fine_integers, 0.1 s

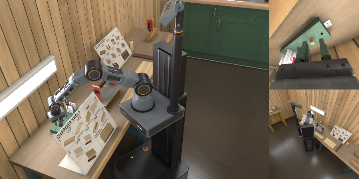R 551 -288 88, 0 -20 -98, 100 2 0, 30. Base. Camera 844 1057 1305, -45 -65 -61, -80 59 -5
55101,-28751,8813,20928,21436,-2120,3047,0,0,0

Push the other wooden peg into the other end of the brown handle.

54857,-29072,8001,21080,21062,-2174,3047,6,0,3
